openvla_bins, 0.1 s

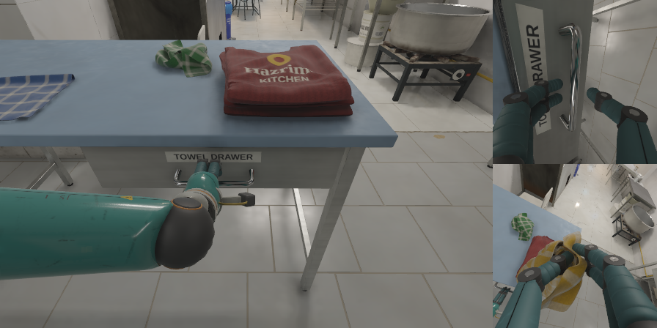R 126 -524 116, 4 -9 100, 87 -49 -8, 0, tips 0 -9 146, 12 4 148, -12 6 147. L -69 44 495, 1 -13 99, 0 99 13, 34, tips 0 26 146, 12 -25 147, -12 -25 147. Base. Head 0 40. Camera 1055, 0 -76 -64

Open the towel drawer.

128 128 128 128 128 128 1 128 128 128 128 128 128 128 128 128 129 127 132 128 128 128 67 128 128 128 128 128 128 128 128 128 128 128 128 128 128
